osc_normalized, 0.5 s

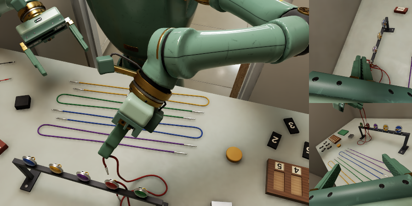R 462 -26 190, 41 80 -45, 85 -51 -13, 110. L 664 216 243, 65 -34 -68, -76 -24 -60, 3. Camera 843 385 699, -54 -23 -81, -39 92 0

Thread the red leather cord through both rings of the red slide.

[0.000, 0.000, 0.000, 0.000, 0.000, 0.000, -1.00, 0.023, 0.022, -0.056, 0.000, 0.000, 0.000, 0.94]
